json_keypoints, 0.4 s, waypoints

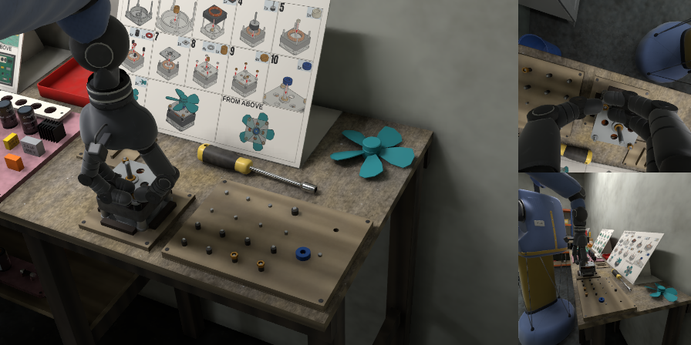R 620 -49 64, -1 -1 -100, -94 34 0, 2, tips 0 -14 158, 15 7 157, -15 15 161. Camera 787 -917 766, 2 79 -62, 99 -9 -7
{"arm": {"points": [621.1, -48.2, 184.2, 630.9, -52.9, 64.2, 609.8, -45.1, 64.2], "thumb": [0.0, -13.7, 158.5], "index": [15.2, 7.2, 157.2], "middle": [-15.2, 15.3, 161.0]}}

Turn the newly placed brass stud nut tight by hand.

{"arm": {"points": [626.4, -48.9, 185.5, 638.2, -43.3, 65.4, 612.7, -54.7, 65.6], "thumb": [0.0, -15.4, 158.5], "index": [15.2, 14.2, 160.0], "middle": [-15.2, 15.3, 160.0]}}
